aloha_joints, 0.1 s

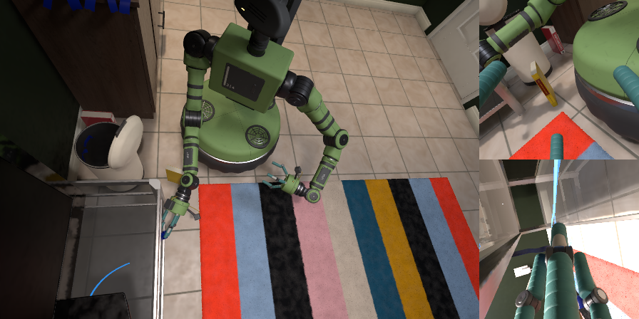R joints 30 -11 -23 53 -59 -27 129, 708 -36 252, 95 -1 -31, -27 -47 -84, 33. L joints -10 61 -16 83 -34 91 -114, 295 261 311, -9 -99 -7, -100 8 5, 102. Torso joints 163. Camera 785 84 1318, -44 3 -90, -36 91 21
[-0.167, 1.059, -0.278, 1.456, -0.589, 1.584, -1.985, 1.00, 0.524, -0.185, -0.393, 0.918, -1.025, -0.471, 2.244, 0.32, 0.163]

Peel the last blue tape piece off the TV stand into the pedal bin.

[-0.166, 1.058, -0.278, 1.455, -0.590, 1.584, -1.985, 1.00, 0.525, -0.186, -0.393, 0.916, -1.028, -0.472, 2.246, 0.00, 0.163]
